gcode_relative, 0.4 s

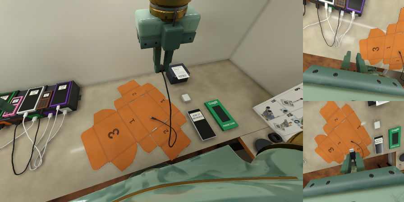R 394 -112 1088, 6 -1 -100, -5 -100 1, 15. L 413 325 1035, 1 -1 -100, 0 -100 1, 18. Base. Camera 175 -19 1267, 54 -16 -83, -28 -96 0

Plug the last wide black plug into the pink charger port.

T1 G91 G1 X-9.6 Y3.7 Z-12.5 A0.1 B2.6 C-0.2 S7.6
